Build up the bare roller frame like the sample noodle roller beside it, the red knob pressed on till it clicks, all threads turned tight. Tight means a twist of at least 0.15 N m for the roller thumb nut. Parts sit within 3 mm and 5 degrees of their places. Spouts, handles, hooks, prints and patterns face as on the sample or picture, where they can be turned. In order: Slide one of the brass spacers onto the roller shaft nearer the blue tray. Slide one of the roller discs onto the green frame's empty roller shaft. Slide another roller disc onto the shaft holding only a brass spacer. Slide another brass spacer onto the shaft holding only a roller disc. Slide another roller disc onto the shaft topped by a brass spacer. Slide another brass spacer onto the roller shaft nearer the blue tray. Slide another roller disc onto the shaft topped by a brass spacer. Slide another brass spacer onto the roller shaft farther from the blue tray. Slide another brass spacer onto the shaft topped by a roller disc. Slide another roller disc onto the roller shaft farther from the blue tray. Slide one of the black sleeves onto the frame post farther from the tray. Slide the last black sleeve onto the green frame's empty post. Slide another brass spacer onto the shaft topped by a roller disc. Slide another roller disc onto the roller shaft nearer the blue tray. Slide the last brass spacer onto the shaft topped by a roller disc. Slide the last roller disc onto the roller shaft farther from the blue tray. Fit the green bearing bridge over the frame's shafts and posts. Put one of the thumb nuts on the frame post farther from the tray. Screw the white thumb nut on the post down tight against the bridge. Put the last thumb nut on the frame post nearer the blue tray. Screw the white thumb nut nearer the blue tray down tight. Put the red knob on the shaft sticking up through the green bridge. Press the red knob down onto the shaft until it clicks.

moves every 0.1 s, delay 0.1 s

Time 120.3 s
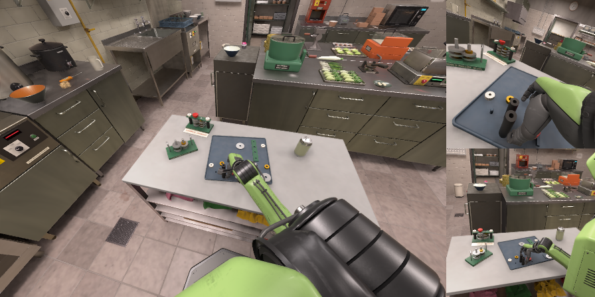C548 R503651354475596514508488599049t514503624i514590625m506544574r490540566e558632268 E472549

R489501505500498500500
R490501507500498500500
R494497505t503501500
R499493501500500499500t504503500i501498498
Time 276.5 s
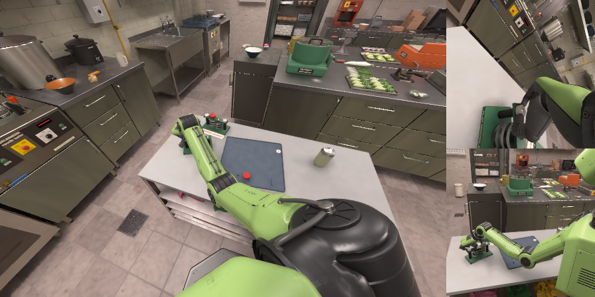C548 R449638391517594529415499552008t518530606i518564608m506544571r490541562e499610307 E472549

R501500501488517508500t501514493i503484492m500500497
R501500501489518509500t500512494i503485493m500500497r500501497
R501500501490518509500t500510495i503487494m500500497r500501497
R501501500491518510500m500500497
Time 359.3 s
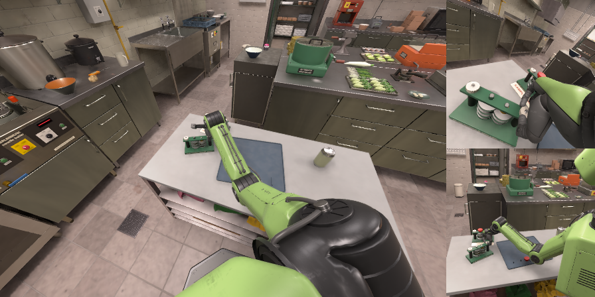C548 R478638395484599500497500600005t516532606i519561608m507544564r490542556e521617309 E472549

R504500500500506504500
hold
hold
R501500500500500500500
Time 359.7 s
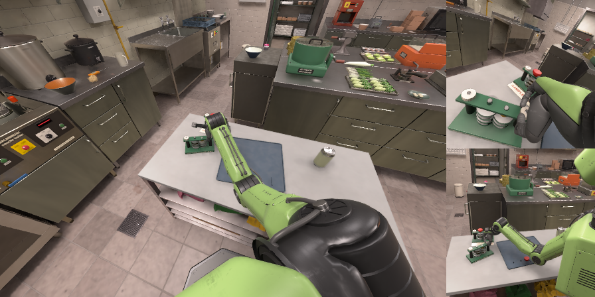C548 R478638395478598501504500600005t515533606i519561608m507545563r490543556e521617308 E472549

hold
hold
Rt508521487i504479486
R500500500500500500500
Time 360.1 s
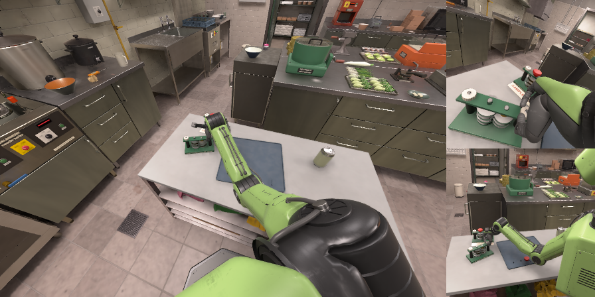C548 R478638395478598501503500600000t520540603i519554605m507545563r490543556e521617308 E472549

hold
Rt500515492i503485491
hold
Ri503484490
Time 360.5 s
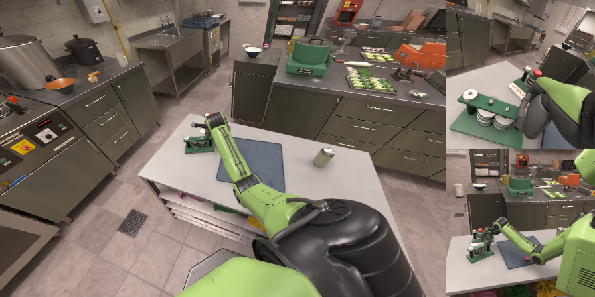C548 R478638395478598501503500600000t520542603i520552605m507545563r490543556e520617309 E472549

R502502500t500510493i502489492m500500501r500500501
R503503500500501500500t499499499i500501498m500499505r500498505
R504503500t497487501i498516502m500498508r500500507
Rt497481504i497520503m500499508r500498508
Ri497519503m500500506
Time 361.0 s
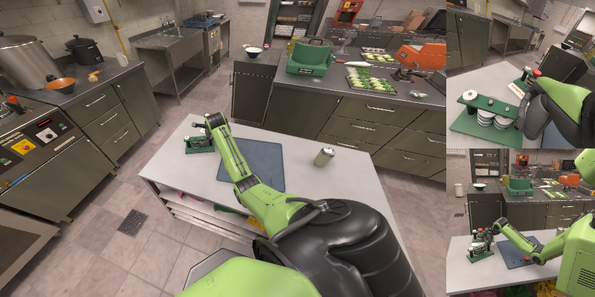C548 R479638395478598502504499600000t519536603i519559606m507543569r490542561e522617309 E472549

Rt498488502m500501504r500499503
R499500500500500500500t499496500i499502500
Rt500499500i500499500r500500501
Rt500502500i500498500
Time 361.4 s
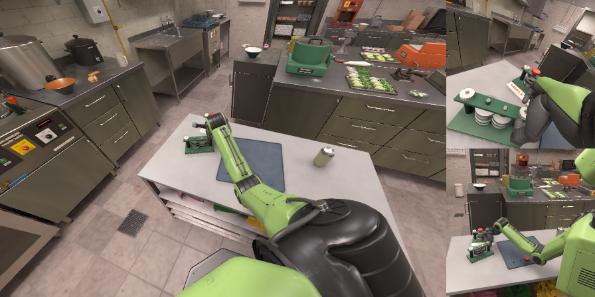C548 R479638395478598501504500600022t517521606i516573608m507544574r490541566e521617308 E472549

R500499500
hold
hold
R500500499500499499500
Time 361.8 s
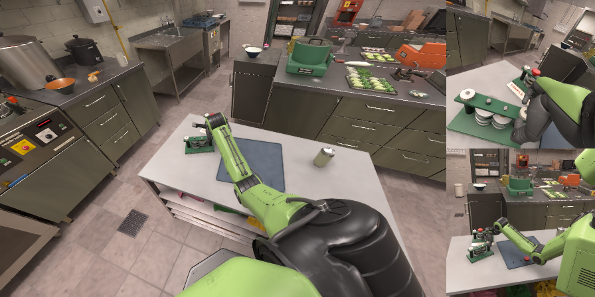C548 R479638395478598501504500600019t517523607i517571608m507544574r490540566e521617308 E472549

R502500499500495495500
R504499499500490491500
R504499500501486488500
R503499500501484488500
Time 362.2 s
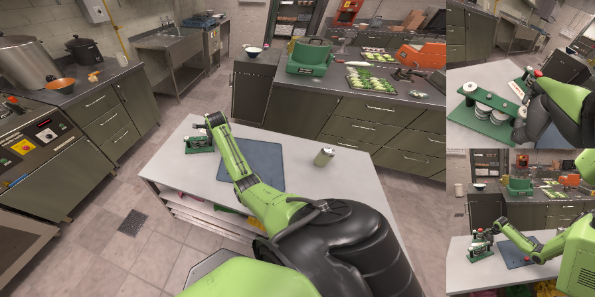C548 R481638394492600499488500599019t517523607i517571608m507544574r490540566e521616309 E472549

R501499499502484488500
R500500499503483489500
R499500500503483489500
R498500500504483489500
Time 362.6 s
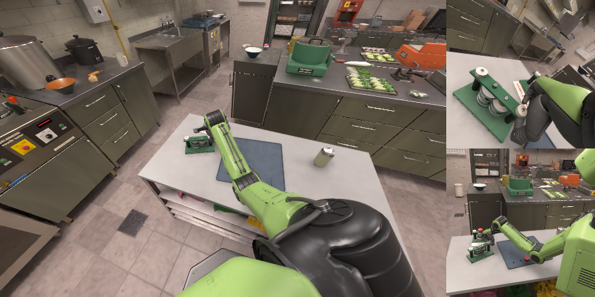C548 R481638394509599504463500593019t517523607i517571608m507544574r490540566e519615310 E472549

R498500500505483489500
R499500499505483490500t500503500i500496500
R499500499505485491500i500495500
R499500499505487492500t501503500i501495500
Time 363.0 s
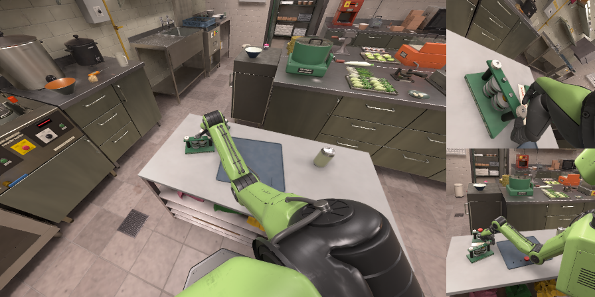C548 R481638395521597514444500583016t517525607i517568608m507544574r490540566e518616309 E472549

R500500500504492495500t501503500i501495500
R500500500i501495500
Rt500503500i500495500
Rt500503500i499500500
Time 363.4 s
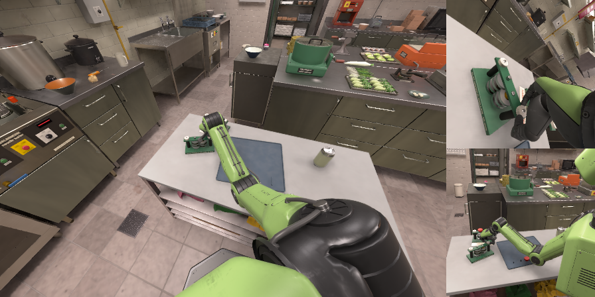C548 R481638395524595519438500578010t518528607i518563608m507544574r490540566e519617308 E472549

Rt500501500i500499500
R500500500499501500500t501507496i502491495m500500498r500500499
R500500500498504502500t501515492i503483490m500500497r500500497
R501500500497508505500i503483490m500500497
R501500500496511507500t502516492i504482490m500500497r500500497
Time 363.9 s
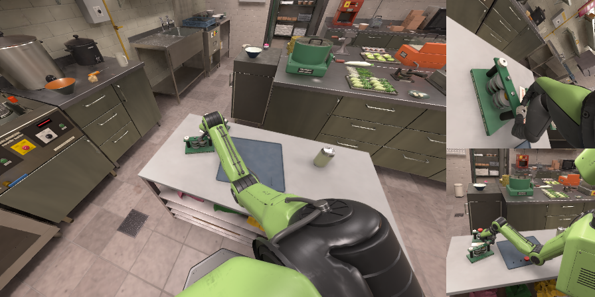C548 R481638395522596516441500581009t517529606i518563608m507544572r490540564e519616309 E472549

R501500500495512507500t503519490i504480488m500500497r500500497
R501500499495514509500t503521488i503479486m500500497
R503500500495517510500t505522487i505478485m500500497r500500497
R503500500495518511500m500500497
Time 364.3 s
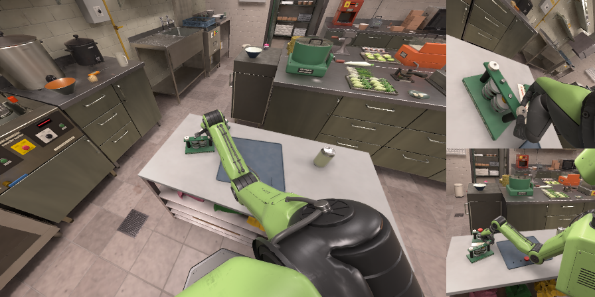C548 R481638394510599505461500592008t514530607i518563608m507544568r490540560e519615310 E472549

R503500500496518512500m500500497r500501497
R503501499497519512500
R504501499498518512500i504478486m500500497r500501498
R504501499499517511500
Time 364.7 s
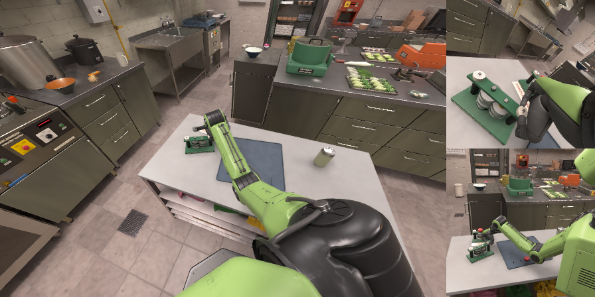C548 R481638394495600500484500599008t512530607i519563608m507544565r490541558e521616310 E472549

R504501499499515510500
R504501499499513509500t511521487m500501499r500501499
R504502499500510507500
R504502499500506504500
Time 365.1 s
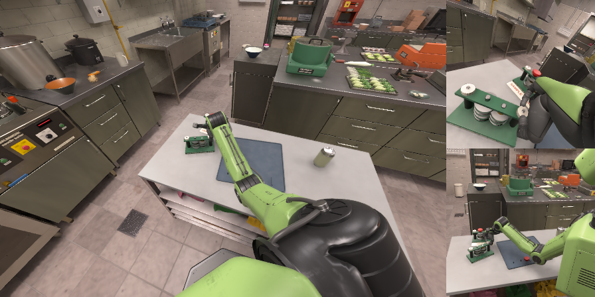C548 R480638394481598501503499600008t510531607i519563608m507544563r490542556e522618308 E472549

hold
hold
R500500500500500500500
Rt513521487r500501500
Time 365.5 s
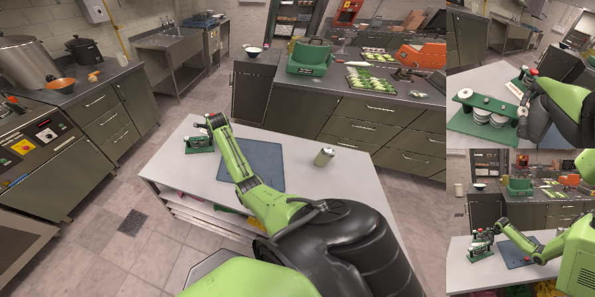C548 R480638394479598502505499600008t510531606i519563608m507545562r490543556e522618308 E472549

hold
hold
Rt510519489i503480488
R502501500t505508496i501491496
R504502499499502500500t500499500i500501500
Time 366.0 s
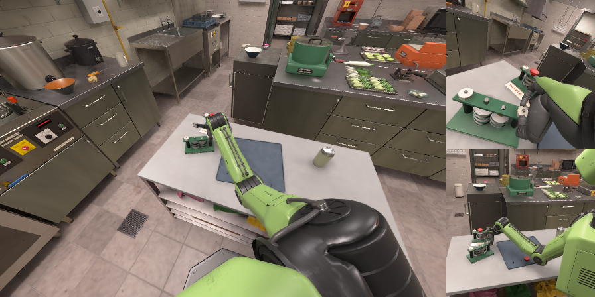C548 R480638394478598502505499600008t512531607i519564609m507545562r490544556e522618308 E472549

Rt500498500i500502500
R504502499t499496501i500503500
R503501500t499495502i500504500
Rt501494501i498507499m500499504r500498504
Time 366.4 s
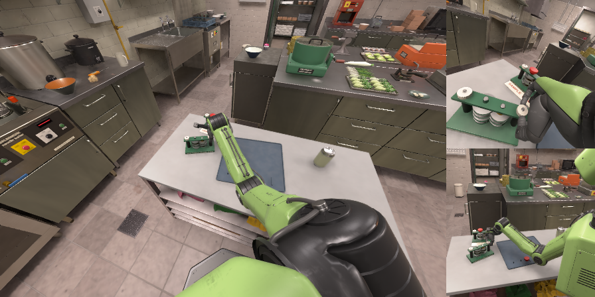C548 R481638394478598501507500600014t511527607i519567609m507545562r490544556e523618308 E472549

Rt503496500i498505499m500499506r500497506
Rt504498498i498502499m500500507r500497507
Rt504499499m500500506r500499505
Rm499500505r500500504
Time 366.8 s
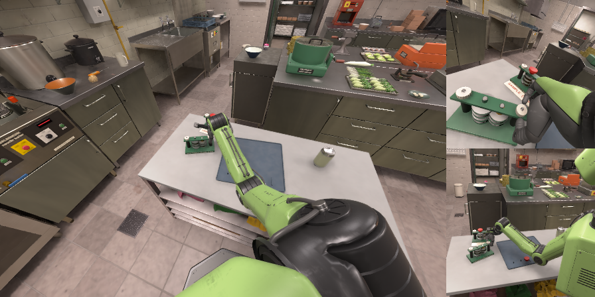C548 R481638394479598502507500600020t515523606i517572608m507544570r490540563e523618308 E472549

Rm499500504
hold
Rm500500501
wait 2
R500500500500495496500
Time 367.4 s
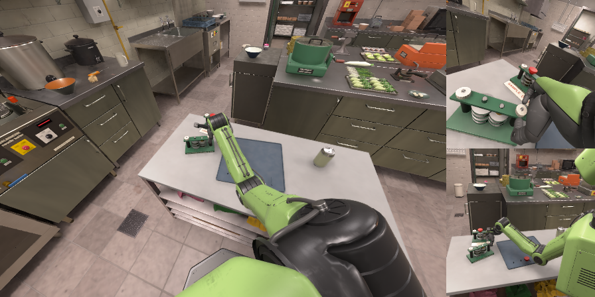C548 R481638394479598502507500600020t516522607i517571608m506544574r490540566e523618308 E472549

R499499500500489491500
R499499501500485489500
R499500501501483488500
R499500500502483488500
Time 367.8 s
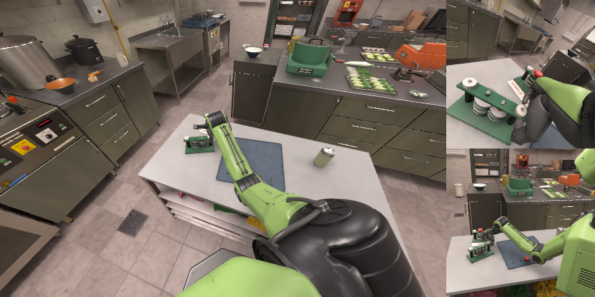C548 R481638394494600499486500599020t516522607i517571608m506544574r490540566e521616310 E472549

R499499500502483488500
R498499500503482488500
R498500499504482489500
R499500499505483490500
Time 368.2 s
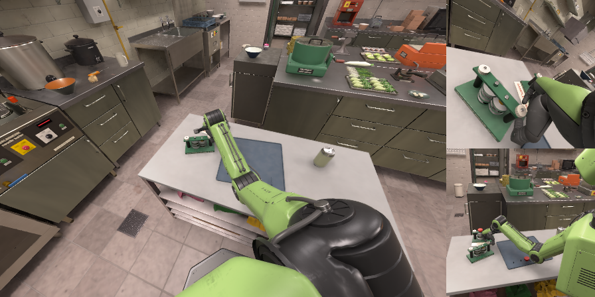C548 R482638394511599505460500592020t516522607i517571608m506544574r490540566e519615310 E472549

R499500499506483490500t501504500i501496500
R499500499506484490500t501505500i501495500
R499500499505487492500i501495500
R499500500503492495500i500495500
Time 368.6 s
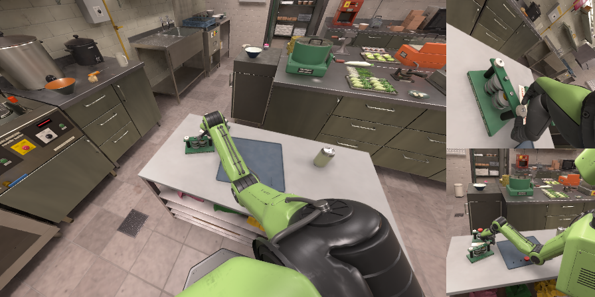C548 R482638395523596517440500580014t517527607i518567608m506544574r490540566e519617308 E472549

Rt500501500i500495500
R500500500t500502500i500495500
Rt500503500i500500499
Rt500504499i500501499
R500500500500501501500t500503498i501494498
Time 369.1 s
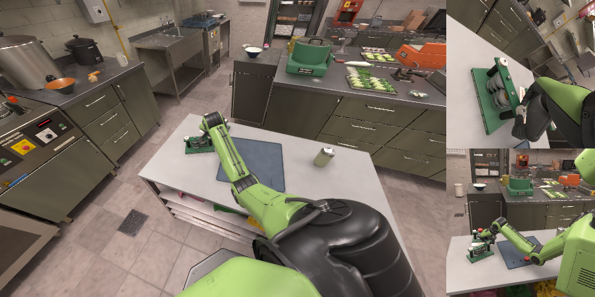C548 R482638395524595519438500578010t517530607i517565608m506544574r490540566e519617308 E472549

R500500500499504503500t501511494i503485493m500500497r500500498
R500500500497508505500t502519490i504478488r500500497
R501500500495510506500t503521489i505477486m500500497
R501500500495512507500t503523488m500500497r500500497
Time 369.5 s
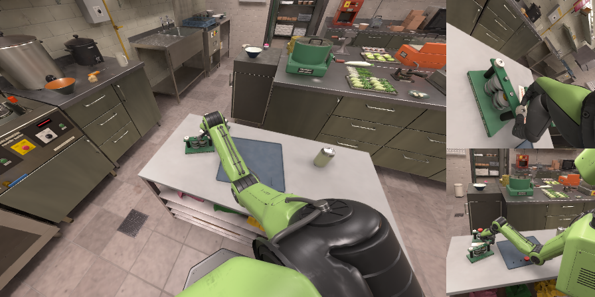C548 R481638395519597513446500584009t516530607i519563608m506544571r490540563e519616309 E472549

R502501500495515509500t504523487i504477485m500500497r500500497
R503501500495517511500m500500497
R503501500495518511500m500500497r500500497
R503501500496519512500
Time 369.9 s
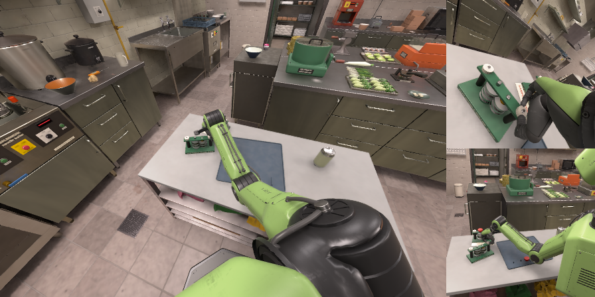C548 R481638394504600502471500596008t513530607i519563608m506544567r490541559e519615310 E472549

R503501499497519512500t508523486m500500497r500501497
R503501499497518512500
R503502499498517511500
R504502499499515510500t510523486m500501498r500501499
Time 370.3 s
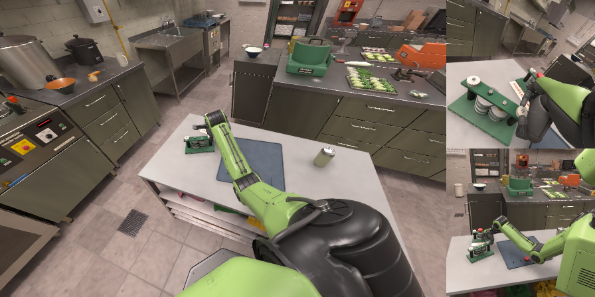C548 R481638394489599500492500600008t511531607i519563608m506544564r490541557e521616309 E472549

R504502498499513509500
R504502498500510507500
R504502499500506504500
hold
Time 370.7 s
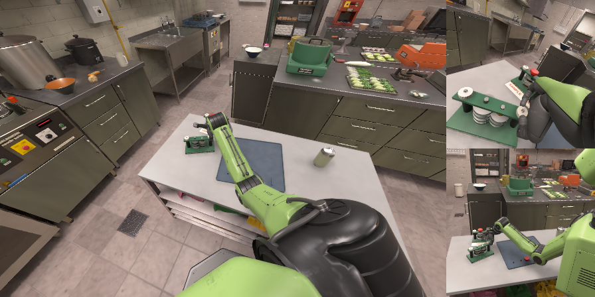C548 R480637394479598502505499600008t510531607i519563608m506545563r490542556e522618308 E472549

Rt513522486i504477485r500501499
R503502499499502500500
hold
R500500500500500500500
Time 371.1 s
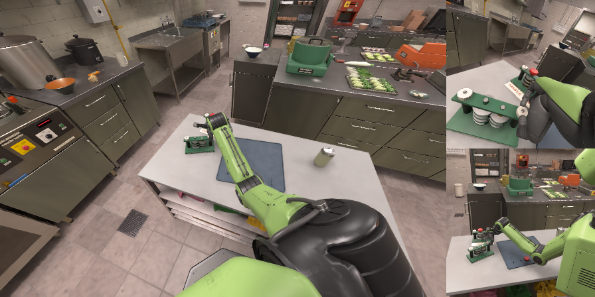C548 R480637394479598502506499600008t511531607i518563608m506545563r490543555e522618308 E472549

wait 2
Rt513523486i505477486
Rt511521489i504480488
R503501499t505509496i501491496
R504503499499502500500t500499500i501500500
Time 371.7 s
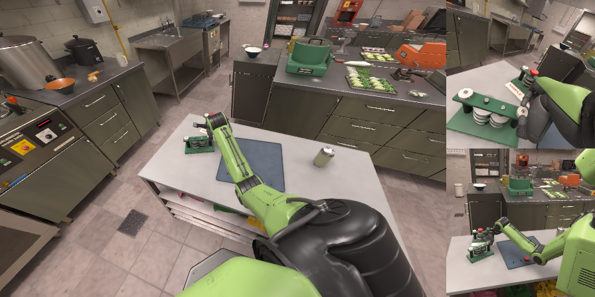C548 R480637394479598502505499600008t511531607i517564609m506545563r490543555e522618308 E472549

R505503499t499498500i500502500
R504503499499502500500t499496500i500503500
Rt499495500i499504499
Rt502494500i499507499m500499504r500498504
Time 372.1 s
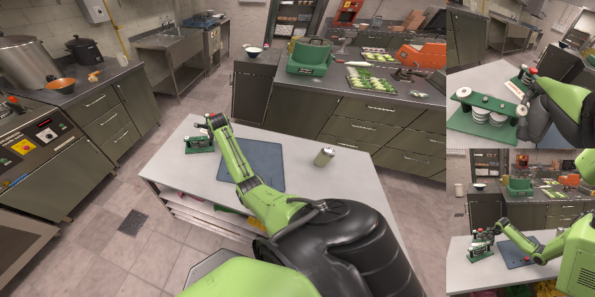C548 R481638394478598501507500600014t511527607i518567609m506545563r490543555e523618308 E472549

Rt504496500i499506499m500499506r500497506
Rt505498500i500503500m500500507r500498508
Ri500499500m500500506
Ri500499500m500500505r500500504
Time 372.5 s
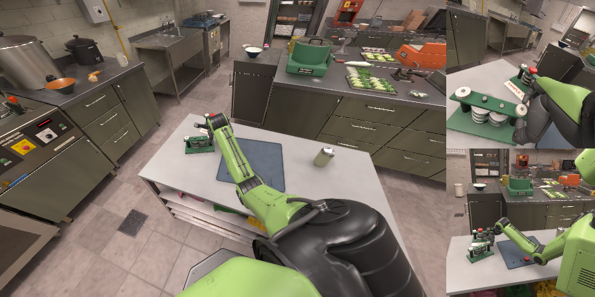C548 R481638394478598502507500600020t515523607i517572608m506544570r490541563e523618308 E472549

Rt501500500
Rm500500502r500500502
hold
Rm500500501
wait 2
R501493498
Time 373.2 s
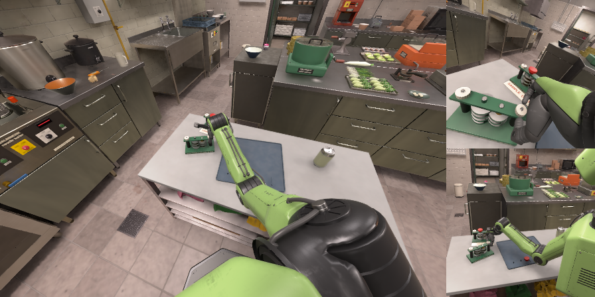C548 R481638394478598502507500600019t516523607i517571608m506544574r490541566e523618308 E472549

R504487495t500496500i499504500
R513487485500501498500t499494500i499505500
R523492474499502497500t500495500
R533499464499503496500
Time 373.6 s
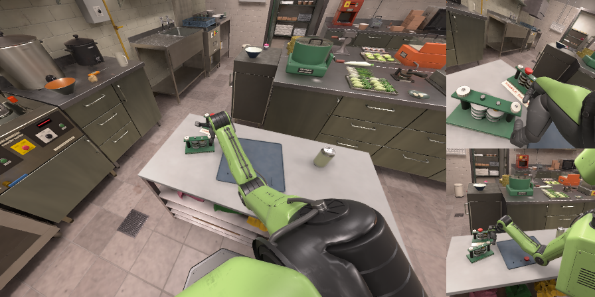C548 R487633388481598502509500600027t516518607i516576608m506544574r490541566e527620305 E472549

R540505456499504495500
R543510451499505494500
R543512451499505494500
R543514451498505493500
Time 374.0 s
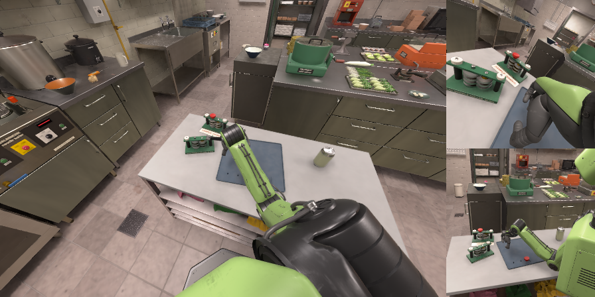C548 R505637368489599503516499599027t516517607i516576608m506544574r490541566e545628292 E472549

R542516452498506493500
R538516457498505494500
R533516463498504495500
R523515474499502497500
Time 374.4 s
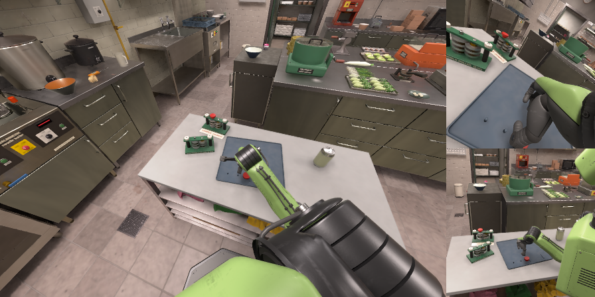C548 R522643349498600501523500597027t516517607i516576608m506544574r490541566e566627277 E472549

R515513483499500498500
R508510491
R503507497499499499500
R501504499
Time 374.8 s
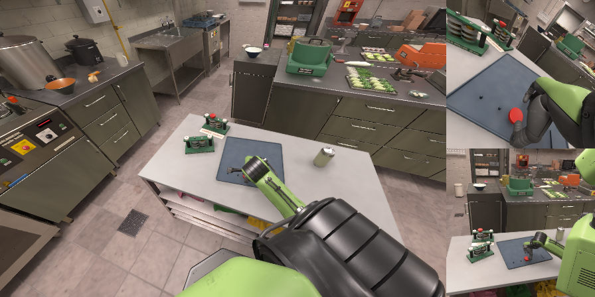C548 R527648344500600500522500597027t516517607i516576608m506544574r490541566e572625272 E472549

hold
hold
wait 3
R499500500
hold
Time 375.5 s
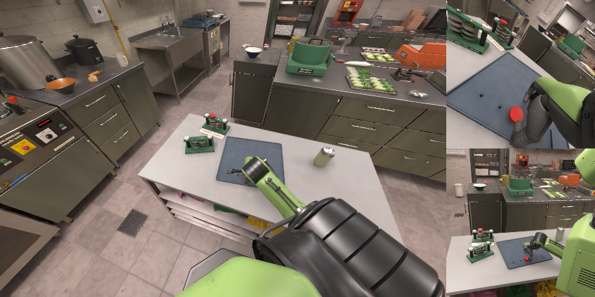C548 R527648344500600500522500598027t516517607i516576608m506544574r490541566e572625272 E472549

hold
hold
R499505501500498500500
R499510501500497500500
R500512500500497500500
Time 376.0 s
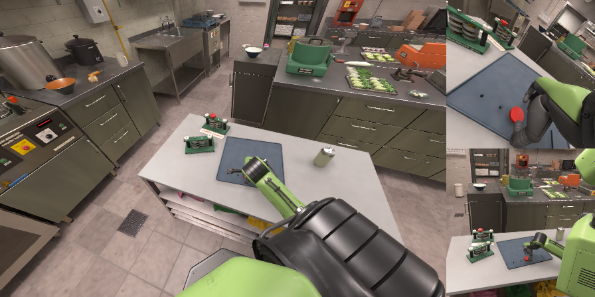C548 R526650344500600500520500598027t516517607i516576608m506544574r490541566e572626271 E472549

R500511499501497500500t501505500i501496500
R500509499i501495500
R500505500500499500500i501495500
R500503500t500502500i500495500
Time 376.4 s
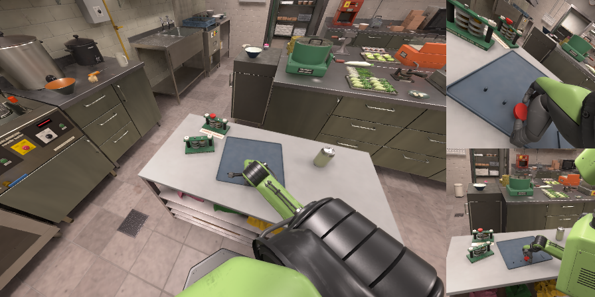C548 R526654344500600500517500599021t517521607i517572608m506544574r490541566e573625268 E472549

Ri500495500
Rt500501500i501495500
Rt500500499i501498499r500500499
Rt500504498i501496497m500500497r500500497
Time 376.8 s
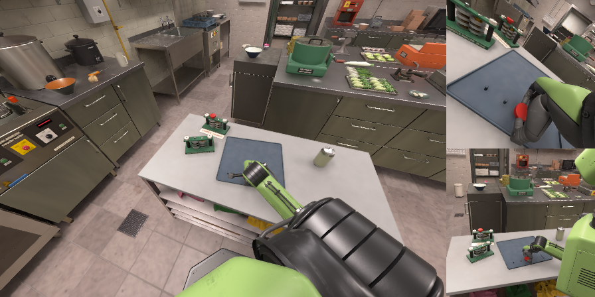C548 R526655344500600500516500599019t517522607i517568608m506544574r490541566e573625268 E472549

Rt500507497i501493496
R499499500t500506498m500500497r500500497
R498493501t500508498i501490497m500500497r500500497
R495487504500501500500m500500497
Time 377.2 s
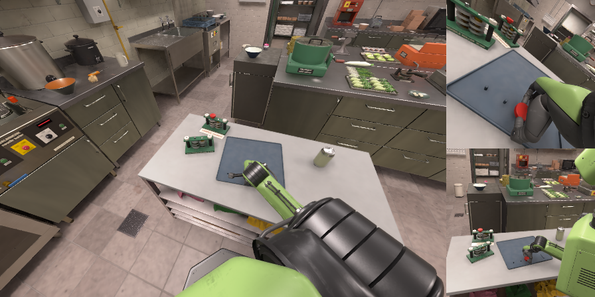C548 R526654344500600500517500599017t517524606i517568607m506544571r490541562e573626269 E472549

R486482511500498500500m500500497r500500497
R475480518500494500500m500500497
R463479527500490500500m500500497r500501497
R455480533500486500500
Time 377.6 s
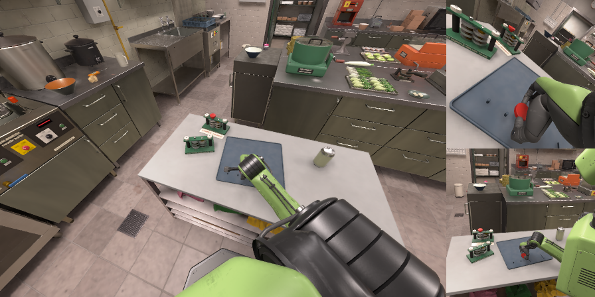C548 R518646350500600500511500599017t517524606i517568608m506544567r490541559e559629278 E472549

R450480537500483500500m500500497r500501498
R448481538500483500500
R447482538500484500500m500501498r500501499
R447484538501484500500
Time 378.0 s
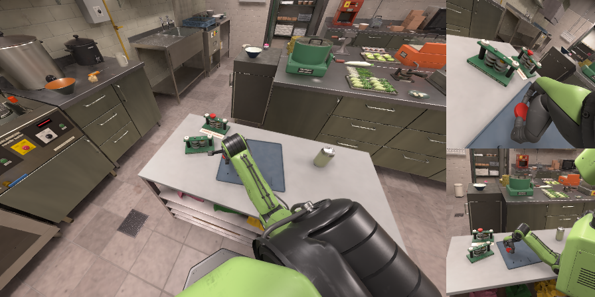C548 R494637368500600499484501599017t517524606i517568608m506544563r490542557e533628293 E472549

R447486539501485501500
R448488538501487501500
R453490534501489501500
R460493528501491500500
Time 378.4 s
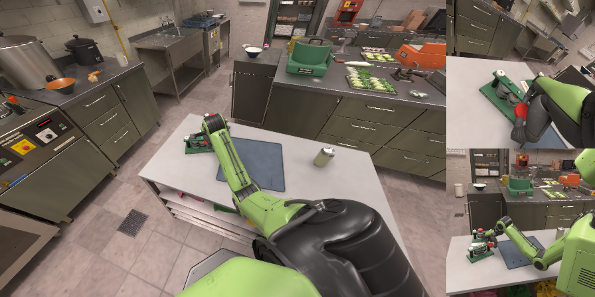C548 R474632383500600500465500594017t517524606i517568608m506545563r490543556e514617307 E472549

R470498522501494500500
R480502515501496500500
R490505508
R495506503
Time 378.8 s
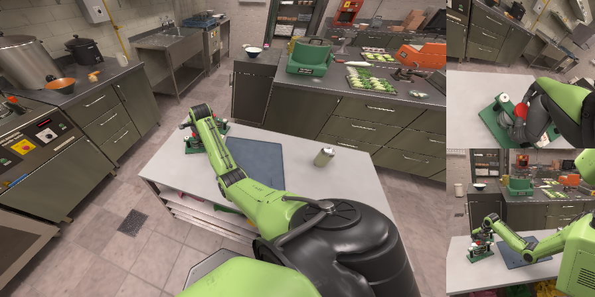C548 R462631392500600500457500590017t517524606i517568608m506545563r490543556e507610312 E472549

R498504501500500501500
hold
hold
R501500500500500500500
hold
